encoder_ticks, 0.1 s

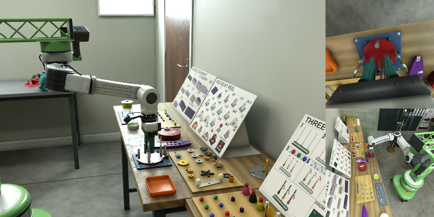R joints 98 95 -103 100 93 -77 7, 639 -467 55, 0 0 -100, 10 99 0, 27. Torso joints 329. Base. Camera 267 -1594 564, 34 90 -27, 93 -36 -1
3160,3128,880,3184,3104,1175,2129,27,329,0,0,2048

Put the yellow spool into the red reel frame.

3160,3128,880,3184,3104,1175,2129,32,329,0,0,2048
